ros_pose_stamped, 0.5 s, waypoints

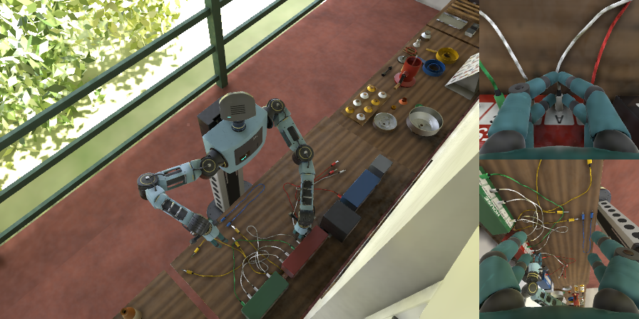R 295 -410 1137, 5 26 -96, -98 17 0, 88, tips 19 -52 131, 19 52 131, -19 52 131, -19 -52 131. L 520 -41 845, 0 0 -100, 0 100 0, 0, tips 18 4 132, 19 -8 132, -19 -11 131, -19 11 131. Base. Camera 780 -662 2594, -40 35 -85, 71 70 -5
right_pose: {position: {x: 0.2948, y: -0.4097, z: 1.1375}, orientation: {x: -0.637, y: 0.759, z: 0.086, w: 0.105}}
right_gripper: {position: 0.0883}
right_thumb: {thumb_x: 0.0188, thumb_y: -0.0523, thumb_z: 0.1313}
right_index: {index_x: 0.0186, index_y: 0.0522, index_z: 0.1311}
right_middle: {middle_x: -0.0186, middle_y: 0.0524, middle_z: 0.1312}
right_ring: {ring_x: -0.0186, ring_y: -0.0519, ring_z: 0.1313}
left_pose: {position: {x: 0.5203, y: -0.0412, z: 0.8447}, orientation: {x: -0.001, y: 1.000, z: 0.000, w: 0.000}}
left_gripper: {position: 0.0000}
left_thumb: {thumb_x: 0.0184, thumb_y: 0.0045, thumb_z: 0.1317}
left_index: {index_x: 0.0186, index_y: -0.0077, index_z: 0.1315}
left_middle: {middle_x: -0.0186, middle_y: -0.0109, middle_z: 0.1307}
left_ring: {ring_x: -0.0186, ring_y: 0.0108, ring_z: 0.1306}
base: {forward: 0.0000, left: 0.0000, turn_left: 0.000}

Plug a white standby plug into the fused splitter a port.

right_pose: {position: {x: 0.2981, y: -0.4102, z: 1.1365}, orientation: {x: -0.637, y: 0.759, z: 0.086, w: 0.104}}
right_gripper: {position: 0.0884}
right_thumb: {thumb_x: 0.0188, thumb_y: -0.0528, thumb_z: 0.1308}
right_index: {index_x: 0.0186, index_y: 0.0522, index_z: 0.1308}
right_middle: {middle_x: -0.0186, middle_y: 0.0526, middle_z: 0.1312}
right_ring: {ring_x: -0.0186, ring_y: -0.0517, ring_z: 0.1314}
left_pose: {position: {x: 0.5198, y: -0.0409, z: 0.8449}, orientation: {x: -0.002, y: 1.000, z: 0.000, w: 0.003}}
left_gripper: {position: 0.0003}
left_thumb: {thumb_x: 0.0184, thumb_y: 0.0116, thumb_z: 0.1297}
left_index: {index_x: 0.0186, index_y: -0.0102, index_z: 0.1286}
left_middle: {middle_x: -0.0186, middle_y: -0.0115, middle_z: 0.1287}
left_ring: {ring_x: -0.0186, ring_y: 0.0114, ring_z: 0.1287}
base: {forward: 0.0004, left: 0.0000, turn_left: 0.000}
